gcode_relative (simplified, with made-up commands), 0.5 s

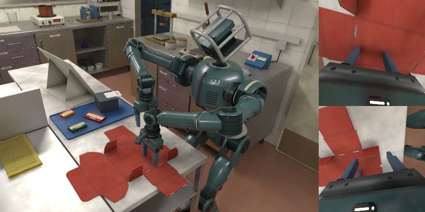R 401 -94 91, 0 3 -100, -100 -2 0, 82. L 489 60 15, 6 0 -100, 1 -100 0, 65. Base. Camera 978 722 751, -54 -68 -50, -79 61 3

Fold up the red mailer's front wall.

T1 G91 G1 X2.8 Y-3.1 Z-49.5
T2 G91 G1 X0.0 Y0.0 Z0.0 A0.0 B0.0 C0.0 S64.4
